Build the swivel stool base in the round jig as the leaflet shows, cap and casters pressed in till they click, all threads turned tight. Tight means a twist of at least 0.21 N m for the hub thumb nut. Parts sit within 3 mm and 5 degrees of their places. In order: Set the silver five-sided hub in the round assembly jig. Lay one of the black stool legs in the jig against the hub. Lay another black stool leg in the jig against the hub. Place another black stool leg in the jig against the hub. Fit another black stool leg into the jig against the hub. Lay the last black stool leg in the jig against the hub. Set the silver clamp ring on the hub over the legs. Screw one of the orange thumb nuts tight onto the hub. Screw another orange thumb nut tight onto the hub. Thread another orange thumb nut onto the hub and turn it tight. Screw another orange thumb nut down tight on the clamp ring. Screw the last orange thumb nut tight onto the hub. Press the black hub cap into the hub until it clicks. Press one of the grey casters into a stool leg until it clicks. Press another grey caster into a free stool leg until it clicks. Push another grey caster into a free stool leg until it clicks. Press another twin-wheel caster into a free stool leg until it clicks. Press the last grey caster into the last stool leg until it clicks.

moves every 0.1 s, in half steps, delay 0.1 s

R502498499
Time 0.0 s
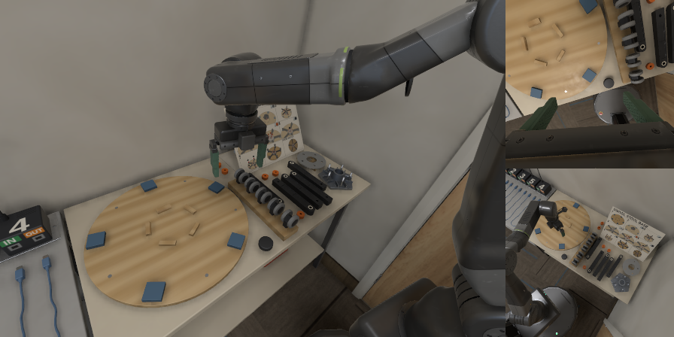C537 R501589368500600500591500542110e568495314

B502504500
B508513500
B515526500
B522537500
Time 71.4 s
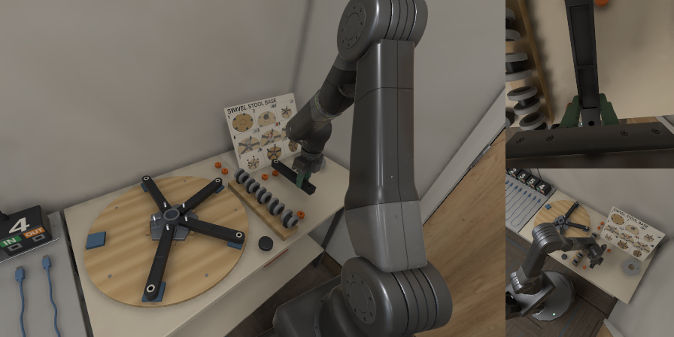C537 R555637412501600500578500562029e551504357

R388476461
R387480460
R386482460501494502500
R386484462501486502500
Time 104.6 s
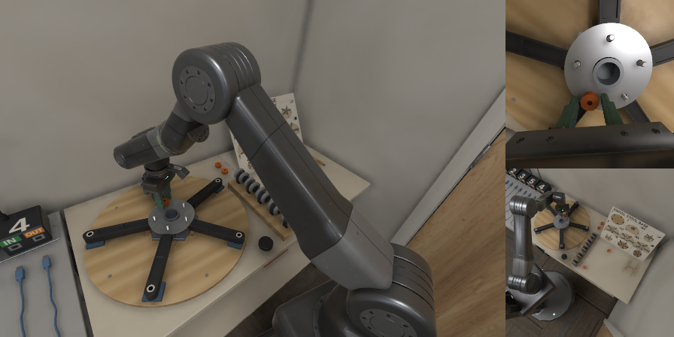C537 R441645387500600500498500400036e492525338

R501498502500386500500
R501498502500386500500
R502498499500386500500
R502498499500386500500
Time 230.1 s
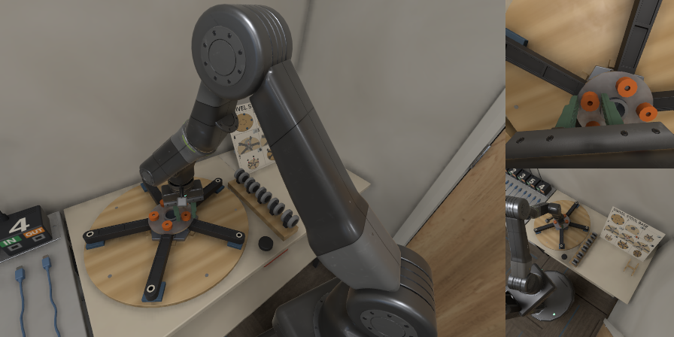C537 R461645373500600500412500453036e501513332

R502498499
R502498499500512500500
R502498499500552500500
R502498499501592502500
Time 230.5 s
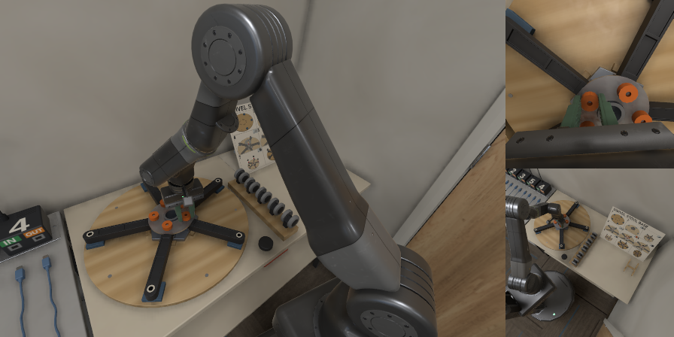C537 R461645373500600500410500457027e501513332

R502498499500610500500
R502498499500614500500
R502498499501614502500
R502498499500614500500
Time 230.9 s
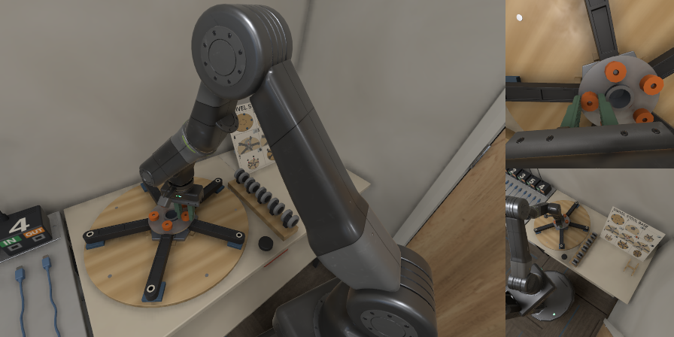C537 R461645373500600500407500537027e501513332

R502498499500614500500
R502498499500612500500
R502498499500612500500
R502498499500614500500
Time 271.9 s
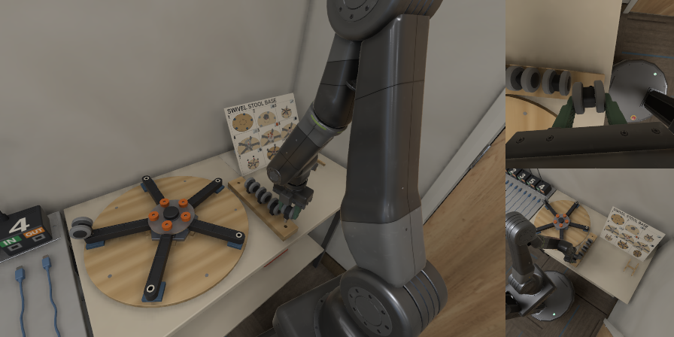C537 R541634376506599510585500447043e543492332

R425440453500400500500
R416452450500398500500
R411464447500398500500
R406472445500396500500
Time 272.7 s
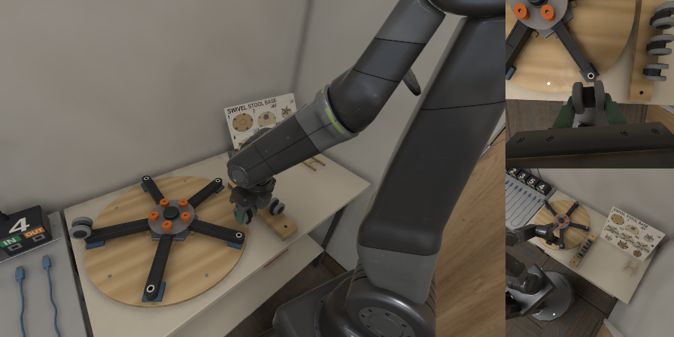C537 R503619352489599508554499584043e545485307

R405494441499398503500
R405500441499398503500
R406504439499396503500
R408506438499396503500
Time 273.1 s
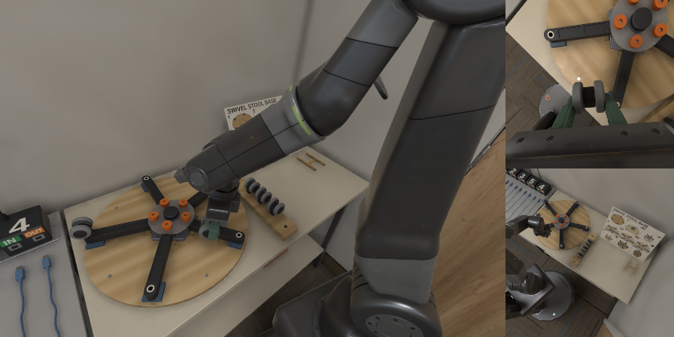C537 R482618339486599497480500598043e536487306

R408510440499396503500
R409516442498396501500
R411526443498398501500
R418534445498400501500
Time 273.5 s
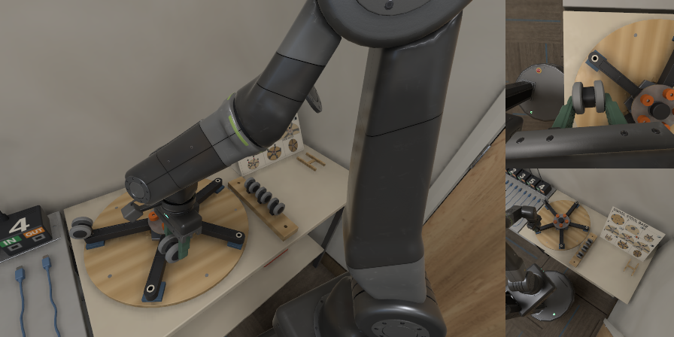C537 R463622326492599487417501555043e521493305

R432542455497408503500
R449548466497422503500
R473544482498448501500
R491536492500472500500
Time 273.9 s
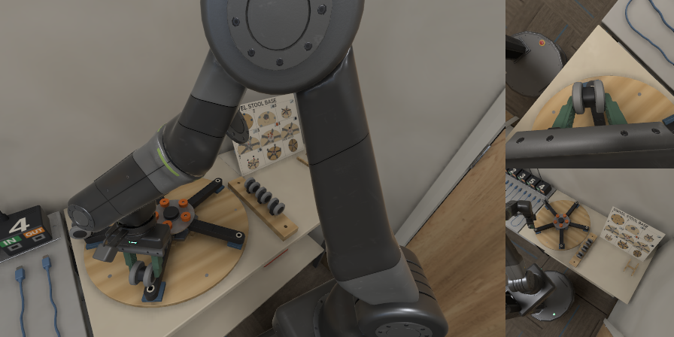C537 R451632318501599483400501501043e505502304

R502520499501488502500
hold
hold
hold
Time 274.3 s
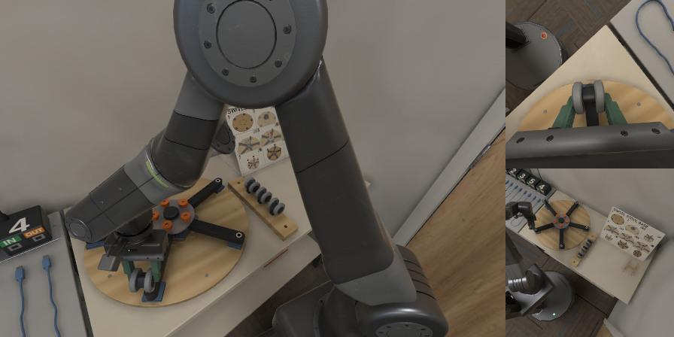C537 R451634318501599483400500496043e503503304

hold
hold
hold
R503498501
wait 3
R502512499
R502526499
R502532499
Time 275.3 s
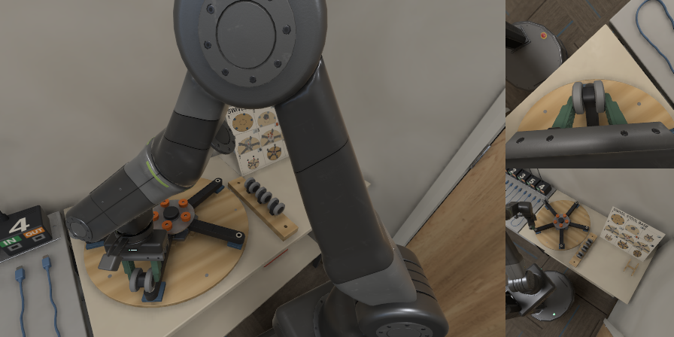C537 R451636318501599483400500496043e501505304

R504530501
R504528501
R504528499
R503528497
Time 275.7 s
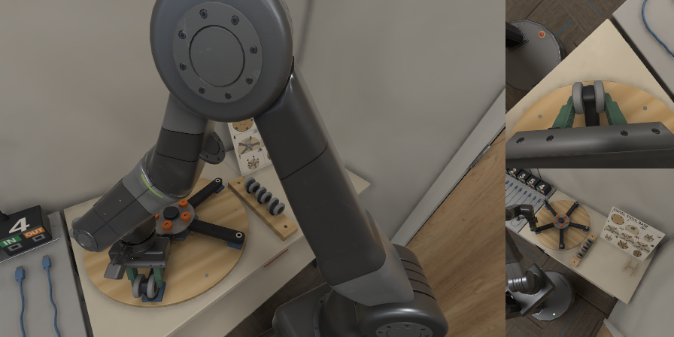C537 R451643318501599483400500496043e497508305

R505532496
R505534496
hold
R506524498
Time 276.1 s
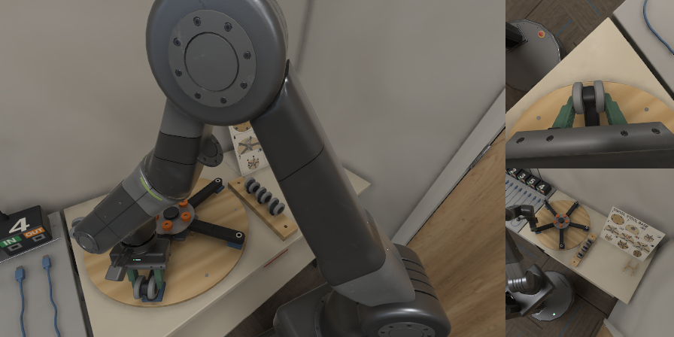C537 R451643318501599483400500496044e497508305

R504514499
R504504501
R504496501
R504494501
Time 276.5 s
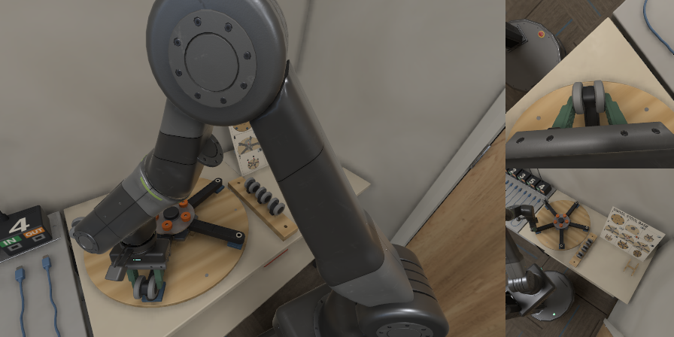C537 R451643318501599483400500496044e498508305

hold
hold
hold
R502498499
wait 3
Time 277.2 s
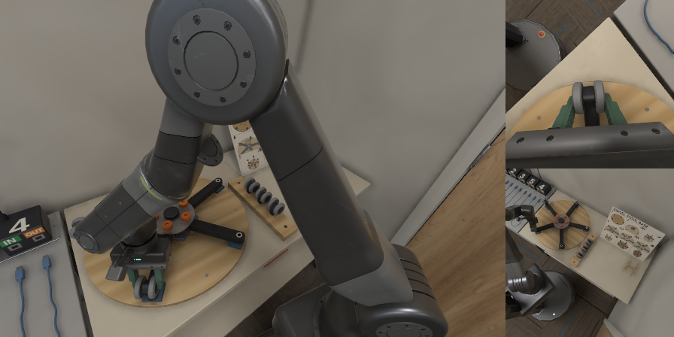C537 R451643318501599483400500496044e498508305

R502498499500500500511
hold
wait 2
R503492501
R503476501
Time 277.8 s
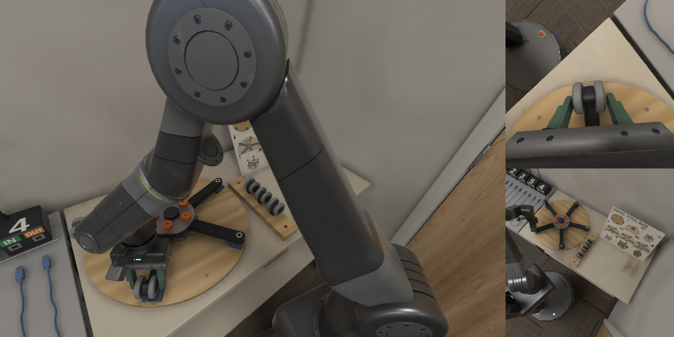C537 R451643318501599483400500496055e498508305

R503456501500504500500
R504438501500508500500
R508430506500522500500
R521436518500546500500
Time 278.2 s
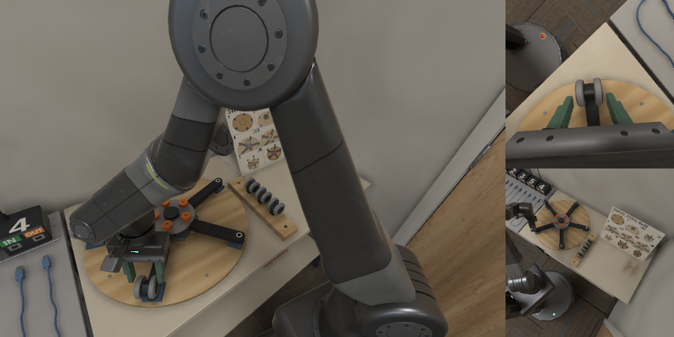C537 R452630319499599483400500504055e507501304

R539446534500570500500
R557456551502588499500
R569466561501596497500
R573474566501598497500
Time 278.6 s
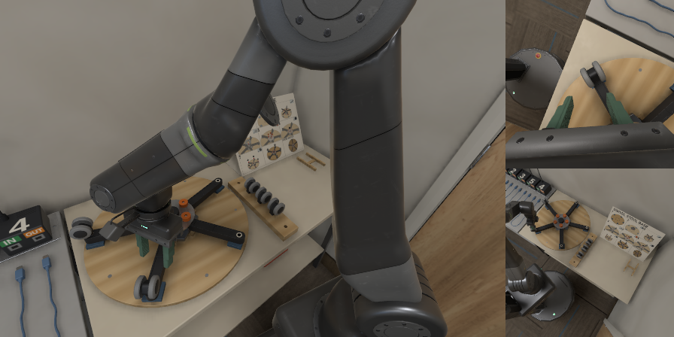C537 R463621329490599487421500562055e522493306

R573480568502598499500
R575486568502600499500
R578490569501600497500
R578492569499600498500
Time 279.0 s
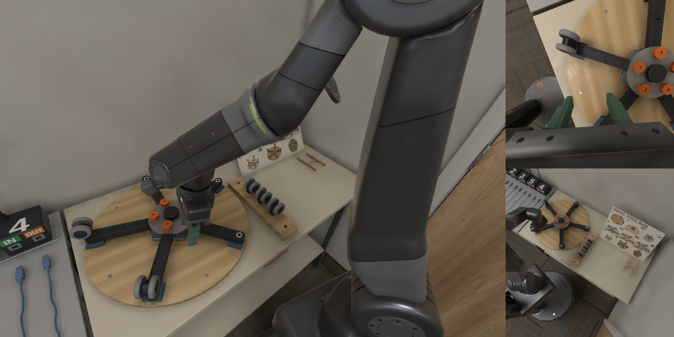C537 R477618342485599496475500597055e534488308

R578496569499600498500
R580498570501600497500
R580502570501600497500
R580504568499598498500
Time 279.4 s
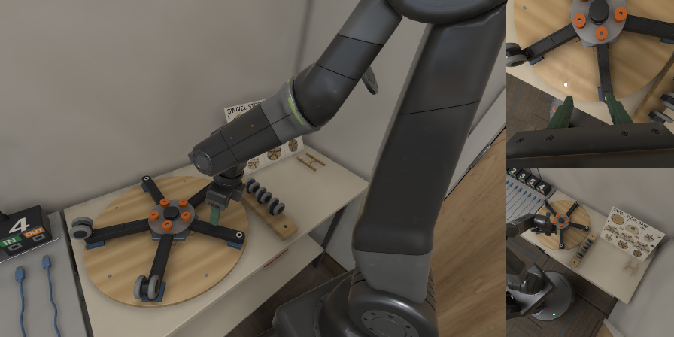C537 R496617359488599508557501582055e541487311

R582508568499598498500
R582512568499600498500
R580514568499600498500
R579518566499600498500
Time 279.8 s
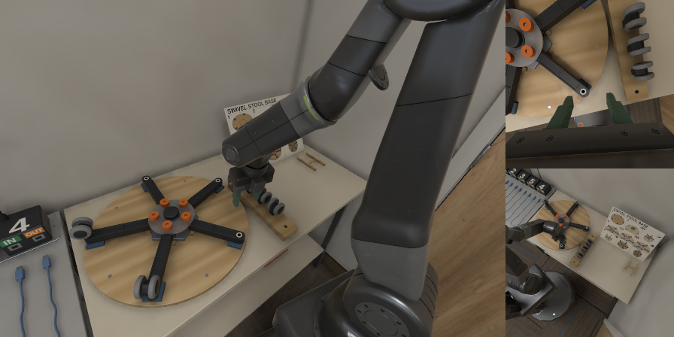C537 R514619374496599512598501522055e543488318

R578526565499600498500
R577534561499600498500
R569542555499596498500
R554550543499586498500
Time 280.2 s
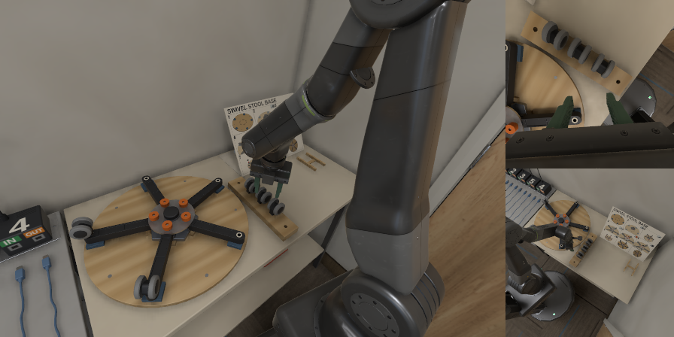C537 R528625386505599510590500457055e541492331

R537552530500570500500
R520544515500544500500
R507530502500520500500
R499514498502506499500
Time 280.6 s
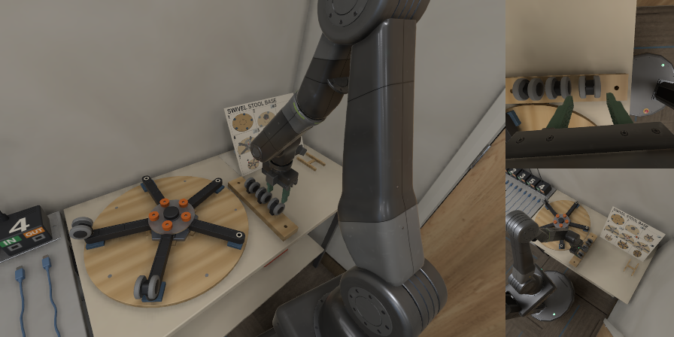C537 R535635391509599506563499423055e538498342

hold
hold
R502498499500500500500
R502504499
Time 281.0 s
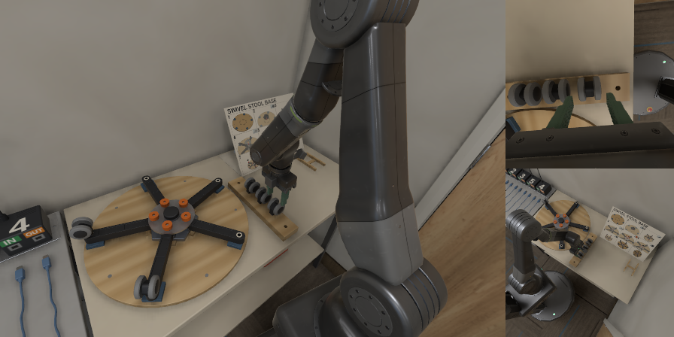C537 R535636391509599507562500422055e538498342

R501518497
R499532498
R499546498
R500550500
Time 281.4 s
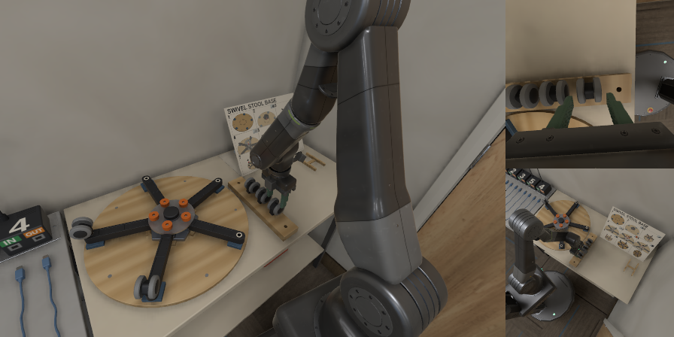C537 R535641391509599507562500422055e535502347

R502540499
R501526497500500500470
R501512497
hold
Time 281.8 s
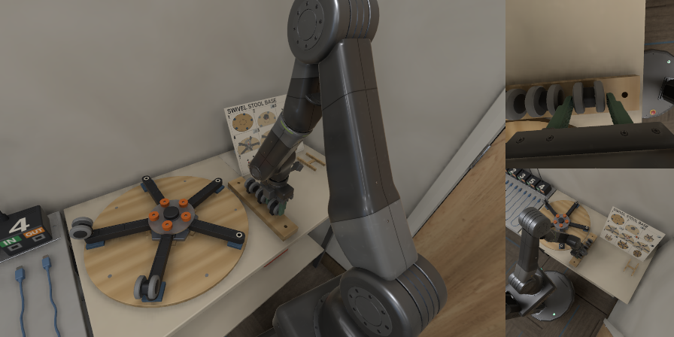C537 R535650391509599507562499422055e532506352

hold
hold
hold
R501492497
R501476497
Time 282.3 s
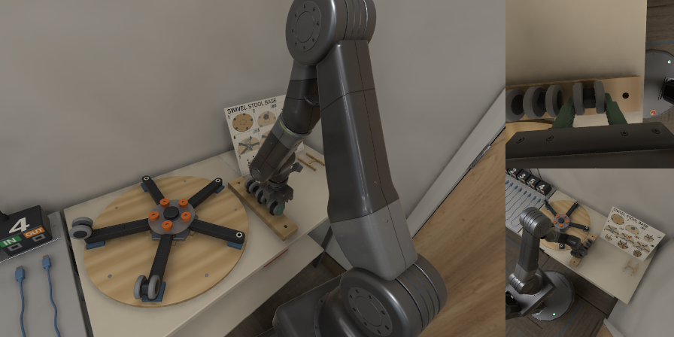C537 R535650391509599507562499422044e532506352

R499454498
R499434498
R492428501500496500500
R475436506500486500500
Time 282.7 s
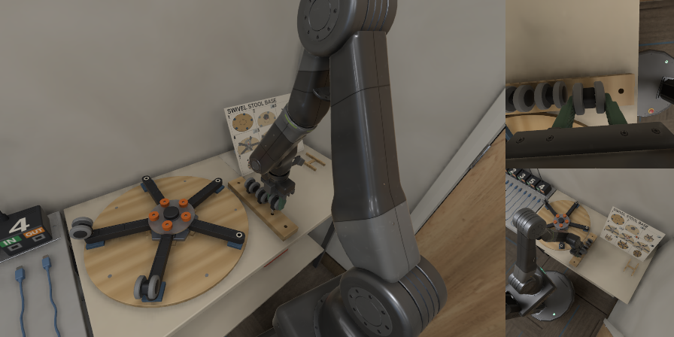C537 R535639391509599507563500422044e537498342

R448450513500476500500
R417460521502466499500
R393466527502460499500
R382474531502456499500
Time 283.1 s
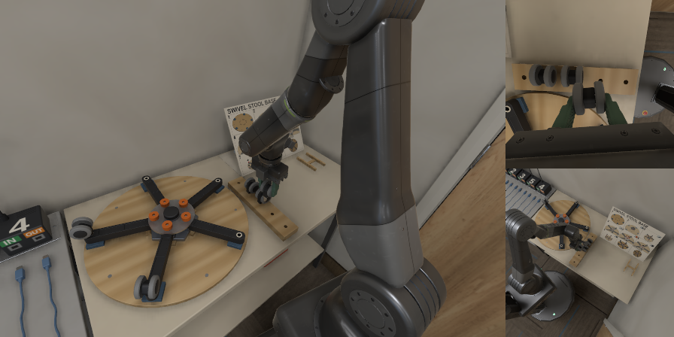C537 R521628395508599509577500437044e534497337

R378480532502454499500
R375486531500456500500
R375488531501456502500
R375490531503454501500
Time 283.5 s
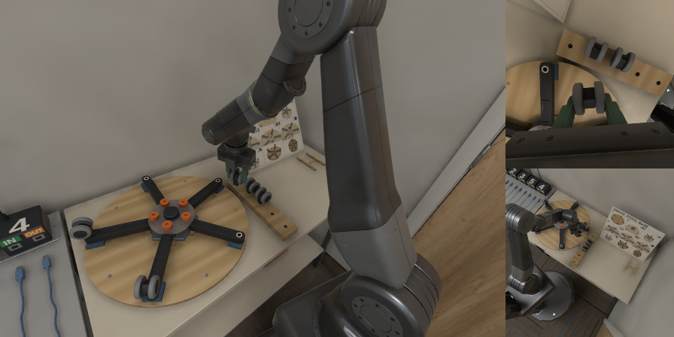C537 R490624403505599512595499470044e522502338

R375492531503454501500
R375496531503456501500
R378500532503456501500
R378500532503456501500
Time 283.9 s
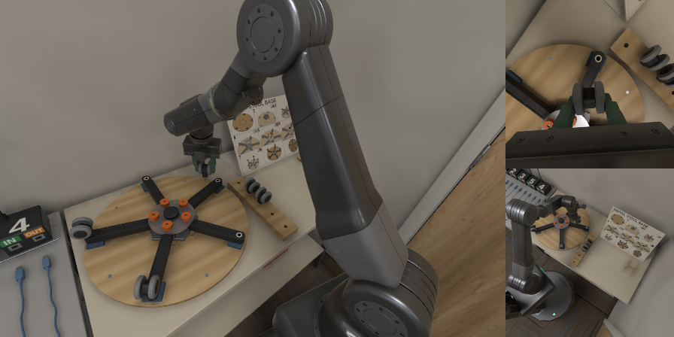C537 R462624410500599515600499504044e509512342

R375502531501456502500
R375506531501456502500
R377510530503456501500
R380514532503456503500
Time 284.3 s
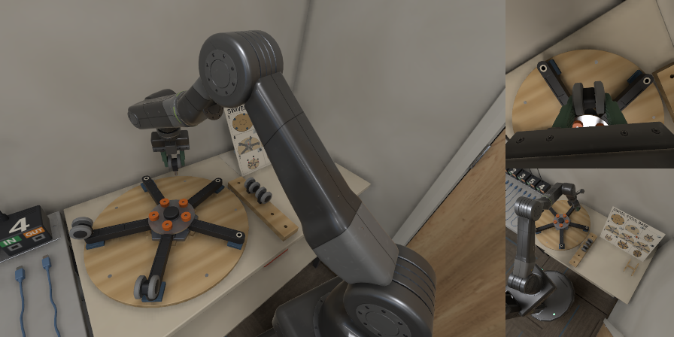C537 R438625416496599514594499533044e495529346

R389518527501458504500
R411524523501464502500
R436528517503474501500
R467530509503484501500
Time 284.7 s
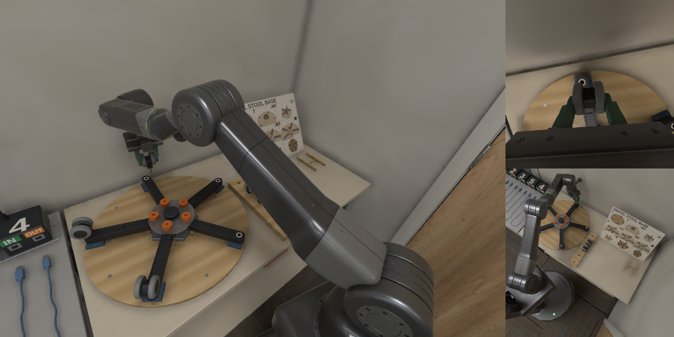C537 R414631422491599513580499560044e484550351

R491524503501492502500
R500510500
hold
R504498499
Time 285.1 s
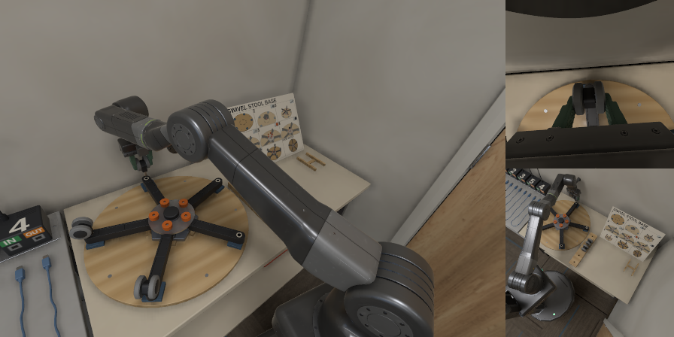C537 R412634422490599513578500563044e482553351

hold
R503502501
R503514501
R503526501
R502528499
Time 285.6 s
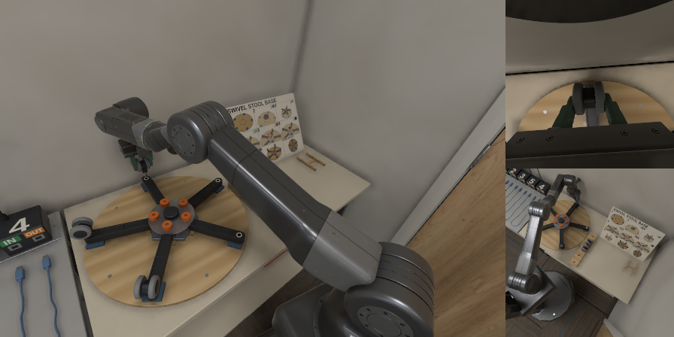C537 R412637422490599513578500563044e482556352

R502526499
R504526499
R502526499
R503526501
